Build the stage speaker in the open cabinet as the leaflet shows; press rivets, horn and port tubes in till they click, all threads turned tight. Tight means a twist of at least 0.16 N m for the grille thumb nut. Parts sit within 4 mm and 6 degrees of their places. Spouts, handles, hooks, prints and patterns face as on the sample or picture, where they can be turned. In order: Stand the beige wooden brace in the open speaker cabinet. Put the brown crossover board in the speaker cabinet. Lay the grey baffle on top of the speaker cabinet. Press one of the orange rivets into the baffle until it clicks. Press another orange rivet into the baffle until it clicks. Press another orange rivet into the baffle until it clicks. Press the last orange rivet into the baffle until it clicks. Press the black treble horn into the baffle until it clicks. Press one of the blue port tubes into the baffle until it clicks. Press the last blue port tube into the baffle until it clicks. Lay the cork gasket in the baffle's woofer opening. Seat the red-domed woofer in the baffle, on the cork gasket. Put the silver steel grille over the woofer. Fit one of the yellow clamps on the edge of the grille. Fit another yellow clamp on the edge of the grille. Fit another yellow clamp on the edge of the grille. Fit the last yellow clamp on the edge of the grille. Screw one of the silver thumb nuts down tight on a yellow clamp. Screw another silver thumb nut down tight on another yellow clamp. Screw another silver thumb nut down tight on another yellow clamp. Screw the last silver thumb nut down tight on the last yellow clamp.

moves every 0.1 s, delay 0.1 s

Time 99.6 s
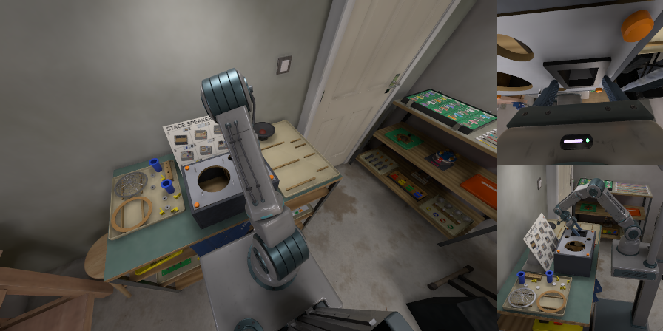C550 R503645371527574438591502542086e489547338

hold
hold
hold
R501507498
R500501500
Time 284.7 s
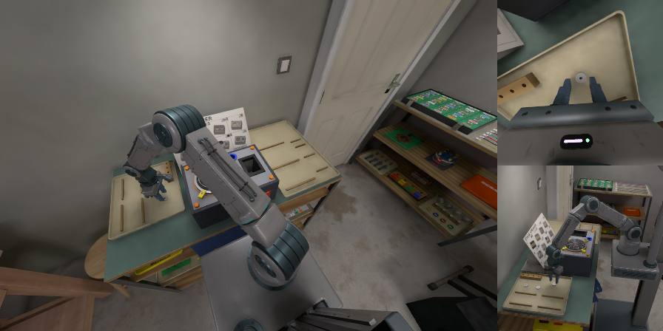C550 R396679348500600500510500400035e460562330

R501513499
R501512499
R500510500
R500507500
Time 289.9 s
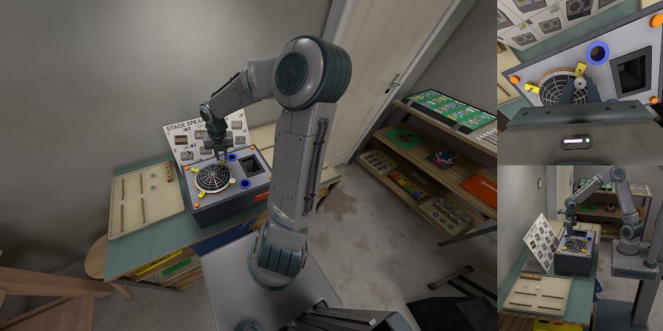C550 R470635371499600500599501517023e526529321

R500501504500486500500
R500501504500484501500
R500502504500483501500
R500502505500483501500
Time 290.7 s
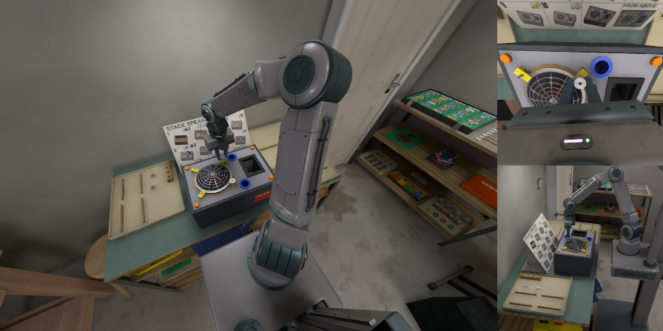C550 R470636375498600500585501553023e529532326

R500503500
R500503500
R500504500
R500505500
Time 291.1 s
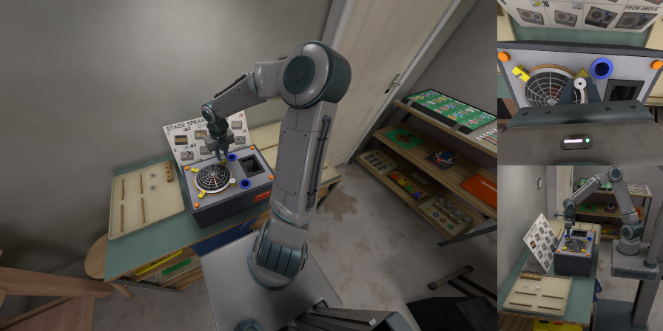C550 R470637375498600500584501554023e529533327

R500506500
R500506500
R500504500501504500500
R500502500501523500500
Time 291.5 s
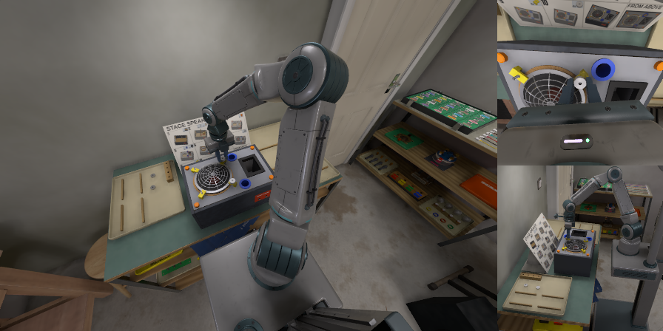C550 R470639375498600500585501552023e529534328

R500502500500544500500
R500502500500556500500
R501501500500559500500
R501501500500559500500
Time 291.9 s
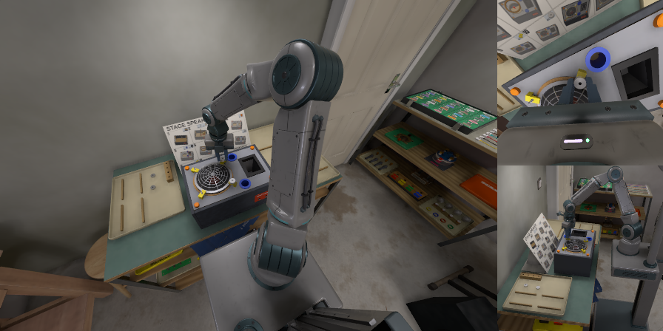C550 R470639375498600501599502486023e523531324

R501501500500560500500
R501501500500560500500
R501501500500559500500
R501501500500559500500
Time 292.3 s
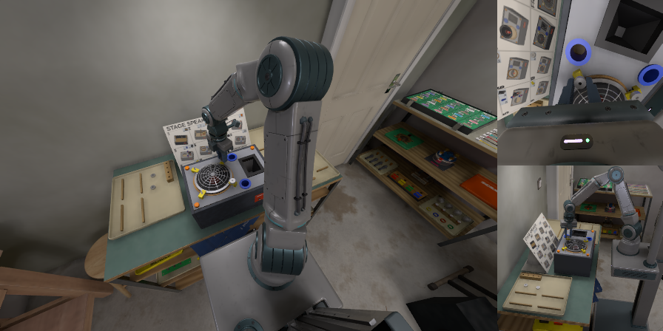C550 R470639375499600501557501418023e517529320

R501501500500559500500
R501501500500559500500
R501501500500559501500
R501501500500559501500
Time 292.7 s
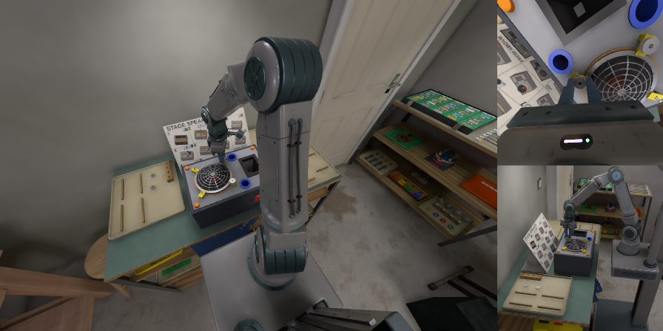C550 R470639375499600501478501403023e512528318

R501500500500559500500
R501500500499560500500
R501500499499560501500
R501500499500559501500
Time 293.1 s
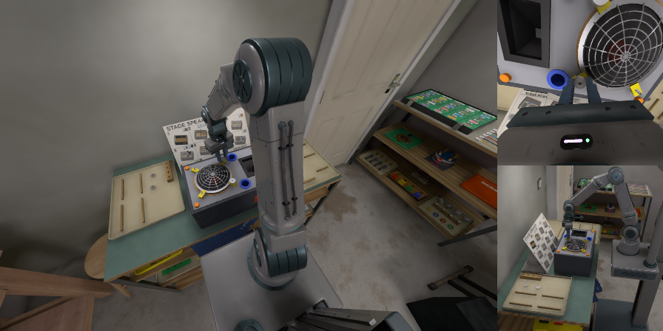C550 R470640375500600500413500451023e508528315

R501500499500558501500
R501500499499559501500
R501500499500559501500
R501500499500559501500
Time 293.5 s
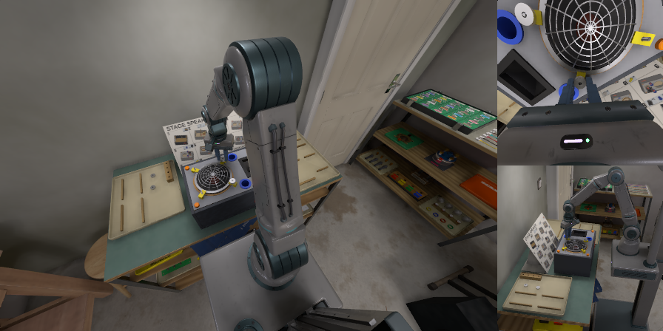C550 R470640375500600500405500531023e505527314

R501500499500558501500
R501500499500559501500
R501500499500559501500e497500497
R501500500500559501500
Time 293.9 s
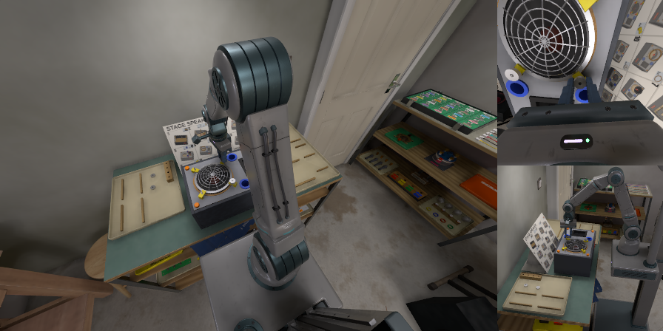C550 R470640374499600499459500591023e502527312

R501499500500559501500
R501499500501559501500
R501499500501559500500
R501499500500558500500
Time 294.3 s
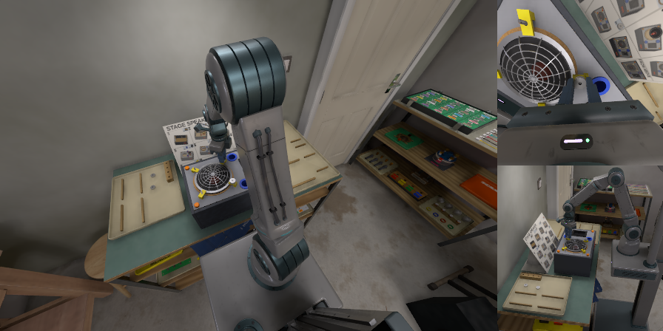C550 R470640374498600500540501592023e499527310

R501499500500555500500
R501499500500536500500
hold
hold
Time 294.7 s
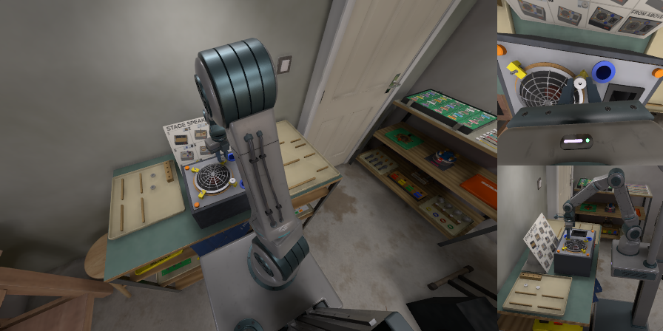C550 R470640374498600500580502560023e497528309

R501499500500500500500
hold
R501499500500496500510
R501499500500477500507
R500499500500455500500
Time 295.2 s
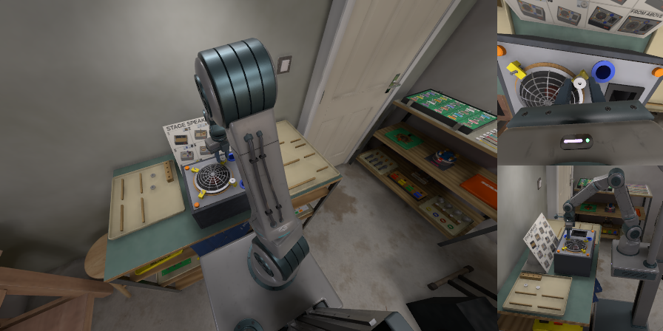C550 R470639375498600500573501568031e497528309

R499500500501443500500
R500500500501441500500
R500500499500441500500
R500500500500441500500
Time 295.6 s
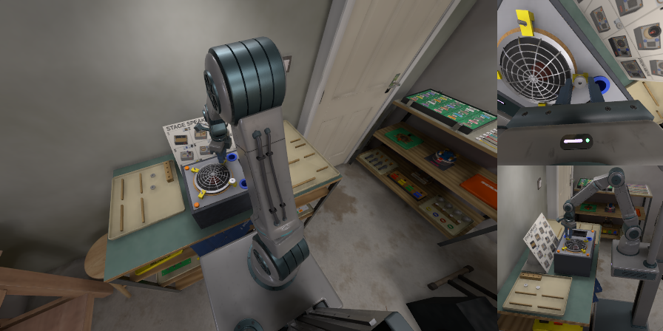C550 R470639374498600500500500600030e500527311

R500501500500441500500
R500500500500442500500
R500500500500442500500
R500500500500441500500
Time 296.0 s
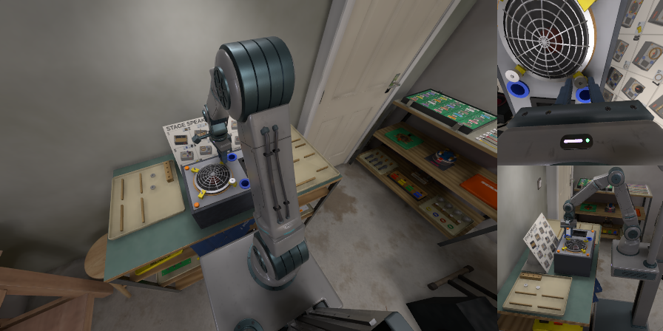C550 R470639374499600499427499568030e503527313

R500500500500441500500
R500500500501441500500
R500500500501441500500
R500500500500441500500
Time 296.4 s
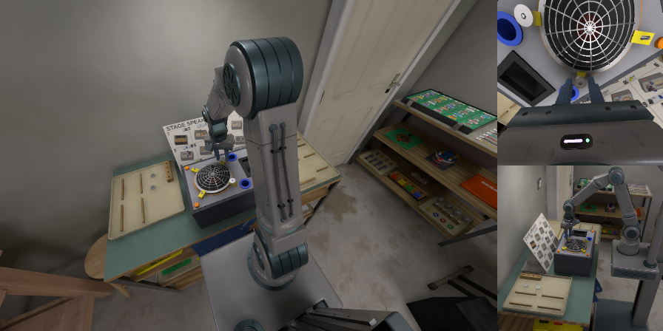C550 R470639374499600500400499492030e506527314

R500500500500442499500e511501507
R500500500500442499500
R500500500500441500500
R500500500500441500500
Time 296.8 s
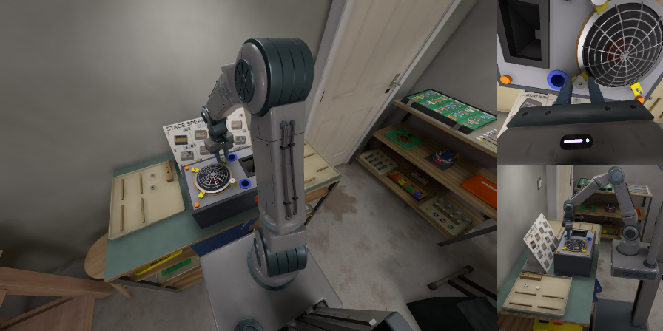C550 R470640374500600500438500421030e511528317

R500500500500441500500
R500500500500441500500
R500500500500441500500
R500500500500442500500
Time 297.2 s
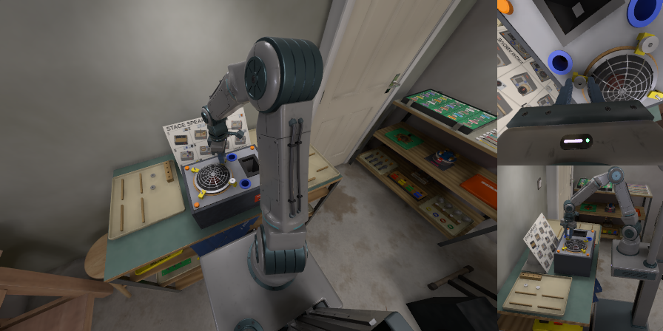C550 R470639375499600500517500401030e514528319

R500500500501442500500
R500500500501441500500
R500500500500441500500
R500501500500441500500
